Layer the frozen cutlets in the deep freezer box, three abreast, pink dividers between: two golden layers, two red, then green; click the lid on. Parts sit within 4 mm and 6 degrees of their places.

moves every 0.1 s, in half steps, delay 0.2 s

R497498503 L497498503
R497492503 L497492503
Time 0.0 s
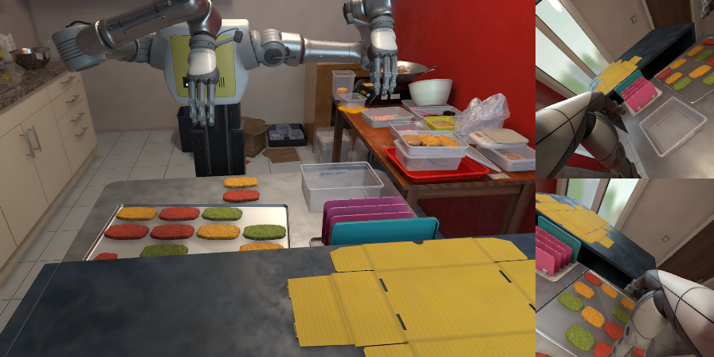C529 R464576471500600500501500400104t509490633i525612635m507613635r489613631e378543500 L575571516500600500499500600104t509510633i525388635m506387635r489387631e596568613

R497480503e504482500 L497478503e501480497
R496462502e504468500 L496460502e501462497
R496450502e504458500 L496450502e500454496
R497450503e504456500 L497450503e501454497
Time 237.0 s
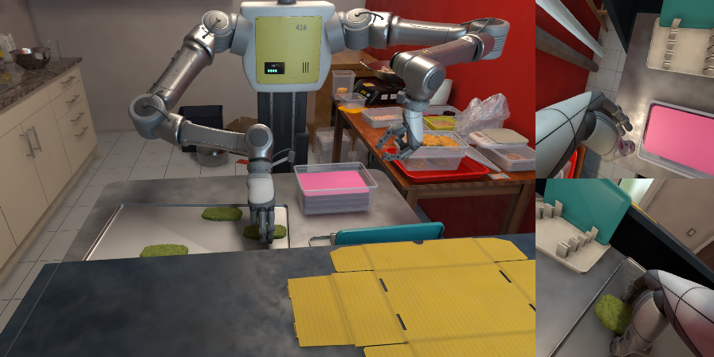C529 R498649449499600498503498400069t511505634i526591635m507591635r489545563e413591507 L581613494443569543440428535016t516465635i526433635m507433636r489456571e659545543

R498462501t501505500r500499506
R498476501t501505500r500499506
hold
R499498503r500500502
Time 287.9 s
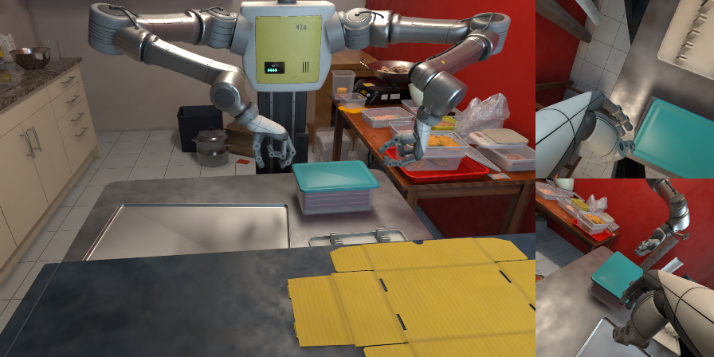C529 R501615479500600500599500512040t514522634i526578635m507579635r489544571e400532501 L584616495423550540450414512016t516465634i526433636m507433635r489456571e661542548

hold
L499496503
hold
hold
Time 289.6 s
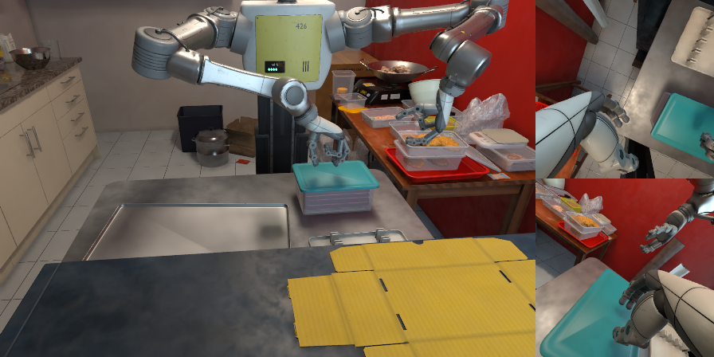C529 R542619489501600501599499512040t514522634i526578635m507579635r489544571e432544486 L597600502423550540450414512059t512487634i526412636m507412635r489456571e665528562

R500524504 L496496502
R496516502
R498514501499500498500 L499498503
R499508503
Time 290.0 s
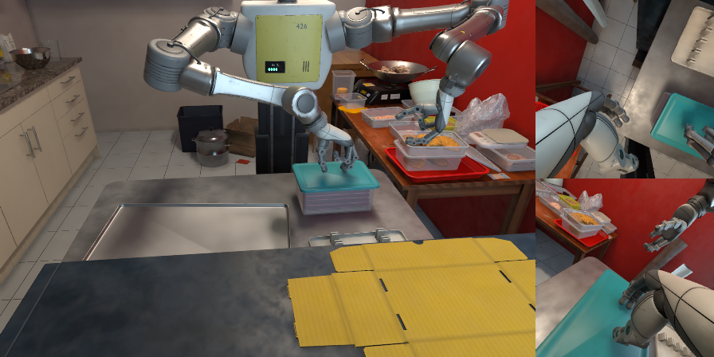C529 R546625491501600500599499512040t514522634i526578635m507579635r489544571e436551485 L597600502423550540450414512059t512487634i526412636m507412635r489456571e665528562

Rt500501500
hold
hold
R496508502t500502500
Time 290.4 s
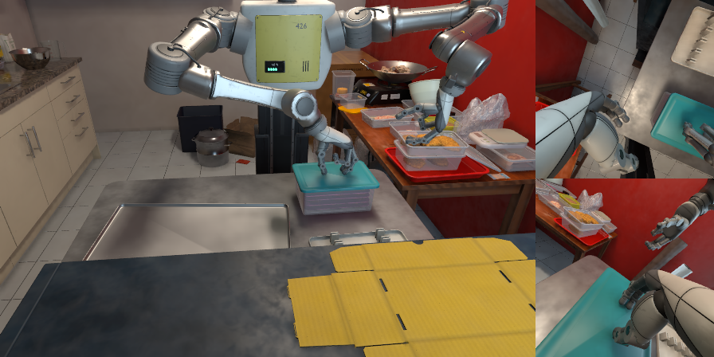C529 R547627491501600500599499512040t514522634i526578635m507579635r489544571e436553485 L597600503423550540450414512059t512487634i526412636m507412635r489456571e665528562

R496514502
R496518502
R497522503
R499526503
R496530502i500501500
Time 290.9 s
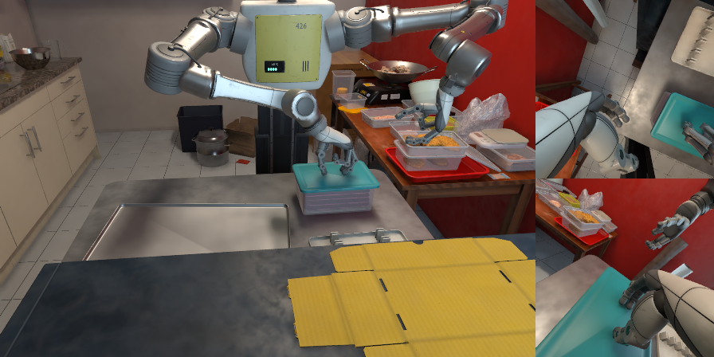C529 R546627491501600500599499512040t514522634i526578635m507579635r489544571e437553485 L597600503423550540450414512059t512487634i526412636m507412635r489456571e665528562

Rt500503500
Ri500499500m500499500
Rt500507499i500497500m500496499r500500497
Rt500507499
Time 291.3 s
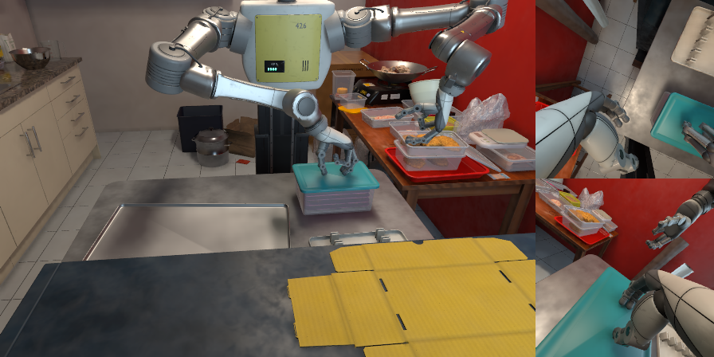C529 R547627491501600499599500512041t514521634i525578635m507579635r489544571e437553485 L597600503423550540450414512059t512487634i526412636m507412635r489456571e665529562

Rt500507500i500498500m500498500
R496518502t500503500i500502500m500504500
R496506502t499495501i500509501m500511501r500500502
R496496502t498489501i500513501m500514501r500500503
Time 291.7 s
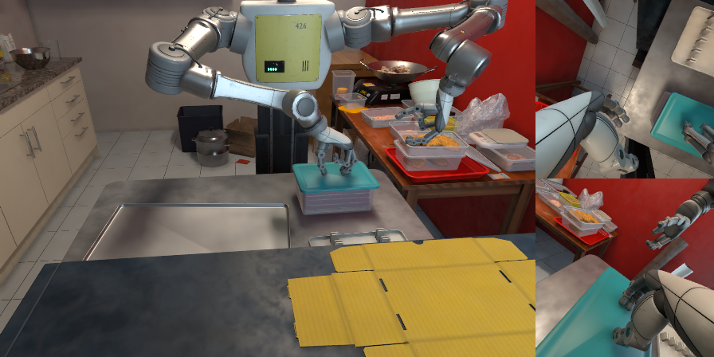C529 R547627491501600500599499512039t514521633i526577635m507576634r489544568e437553485 L597600503423550540450414512059t512487634i526412636m507412635r489456571e665529562

R496482502t498487500i500514500m500511500
R495464504t498489500i500509500
R493448503t499496500i500502500m500502500e497458497
R476438496t500501500e480436500
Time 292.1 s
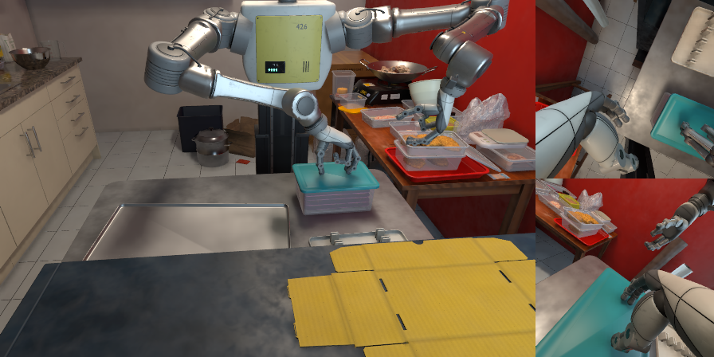C529 R547625490501600500599499512064t512511634i526591636m507591635r489543571e436552485 L598600502423550540450414512059t512487634i526412636m507412635r489456571e665529562

R454432486500500500500t500502500e462428509
R431438475501500502500 Le498502492
R417446468
R417456468
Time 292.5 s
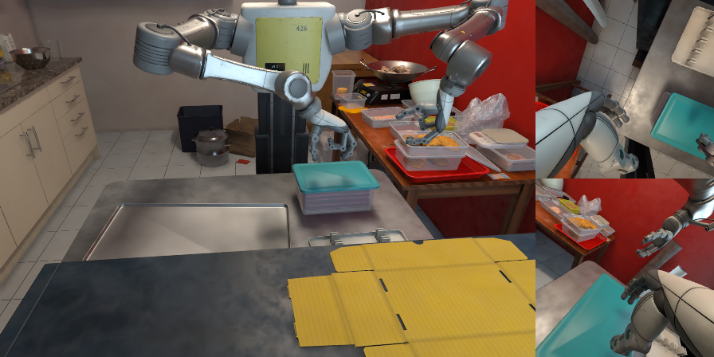C529 R542614489502600500599498512066t512510634i526592636m507592635r489544571e431541486 L597600503423550540450414512059t512487634i526412636m507412635r489456571e665529563

R427464474499500503500
R442470480
R458478486
R474486492501500502500
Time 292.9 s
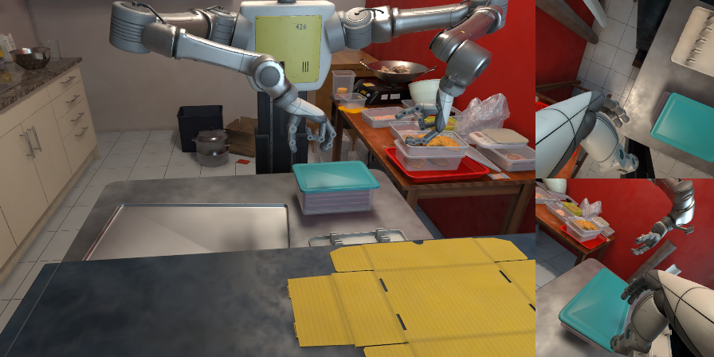C529 R525604482501600499599499511066t512510634i526592636m507592635r489544571e418529491 L597600502423550540450414512059t512487634i526412636m507412635r489456571e665529563

R486492498
R493498499501500502500
R496500502
hold
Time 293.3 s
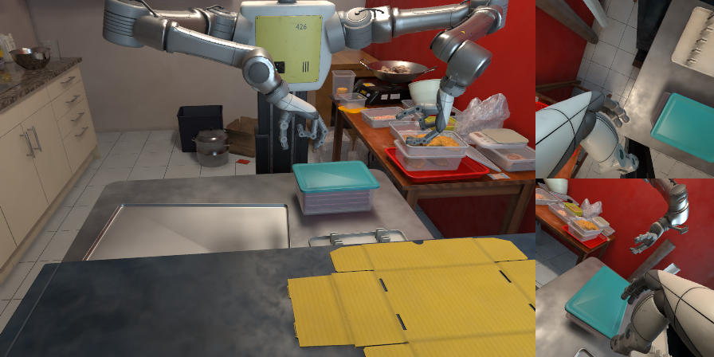C529 R520602480500600500599500512066t512510634i526592636m507592635r489544571e413527494 L597600502423550540450414512059t512487634i526412636m507412635r489456571e665529563

R497498503
hold
hold
hold
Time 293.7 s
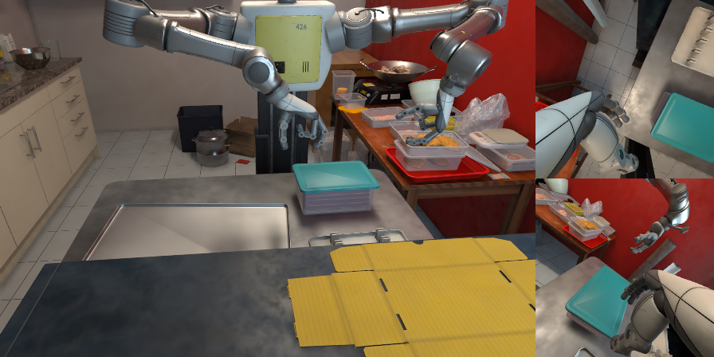C529 R520602480500600500599500512066t512510634i526592636m507592635r489544571e413527494 L597600502423550540450414512059t512487634i526412636m507412635r489456571e665529563

hold
hold
hold
hold
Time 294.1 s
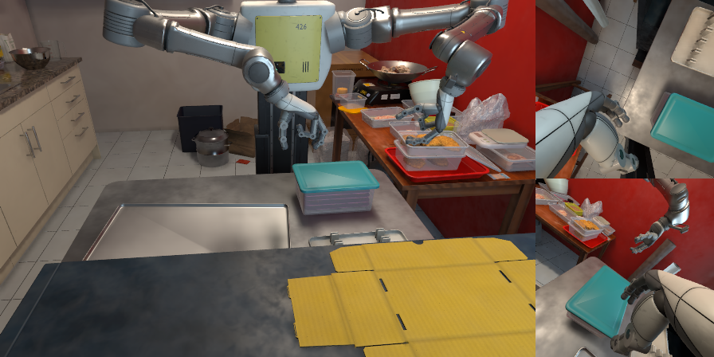C529 R520602480500600500599500512066t512510634i526592636m507592635r489544571e413526494 L597600502423550540450414512059t512487634i526412636m507412635r489456571e665529563

done
